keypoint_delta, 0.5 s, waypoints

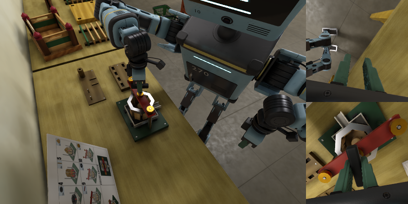R -42 526 490, 0 100 0, 7 0 -100, 17. L 363 584 270, 0 100 0, -68 0 -73, 24. Base. Camera 1566, 2 79 61, 100 -3 0

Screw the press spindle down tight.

R501499499478500559521501442 L500500500501501499500501500 B500500501
